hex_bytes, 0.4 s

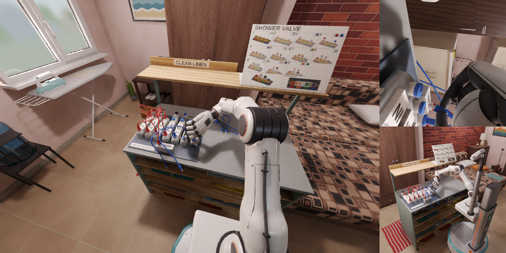R -31 563 540, -82 53 21, -29 -7 -95, 0, tips 25 52 154, 26 79 156, 9 65 88, -15 62 79, -31 59 72. Base. Head 14 43. Camera 1541, 0 69 73, 100 0 0

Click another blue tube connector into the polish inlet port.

79382B8BE800800800FFF7F17BE8277F383682A800800800800800800800800800800800800800800
